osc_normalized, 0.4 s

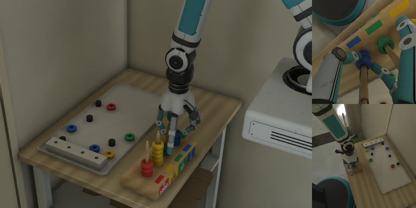R 407 32 88, 0 0 -100, 100 -4 0, 29, tips 0 -22 146, 90 -29 145, 13 18 146, -14 18 146, -89 -29 145. Base. Camera -53 1099 915, 38 -76 -53, -89 -46 3

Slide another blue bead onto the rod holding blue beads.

[0.003, 0.001, 0.209, 0.003, -0.004, -0.007, 0.58, 0.000, -0.020, 0.000, 0.000, 0.000, 0.000, 0.013, 0.021, 0.000, -0.019, 0.022, 0.000, 0.000, 0.000, 0.000, 0.000, 0.000, 0.000]
